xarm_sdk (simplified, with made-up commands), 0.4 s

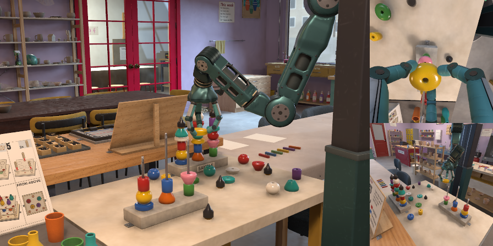R 336 256 258, -1 -1 -100, -97 24 0, 47, tips 0 -36 152, 18 10 148, -34 20 152. Base. Camera -886 930 549, 88 -44 -19, -45 -89 -1
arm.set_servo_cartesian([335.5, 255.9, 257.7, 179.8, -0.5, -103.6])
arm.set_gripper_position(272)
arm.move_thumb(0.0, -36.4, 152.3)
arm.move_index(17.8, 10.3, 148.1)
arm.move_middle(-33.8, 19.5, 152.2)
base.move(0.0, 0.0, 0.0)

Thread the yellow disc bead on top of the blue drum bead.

arm.set_servo_cartesian([321.7, 351.3, 290.4, 179.9, -0.1, -97.2])
arm.set_gripper_position(187)
arm.move_thumb(0.0, -16.0, 146.2)
arm.move_index(11.8, 6.3, 145.4)
arm.move_middle(-10.8, 2.5, 143.2)
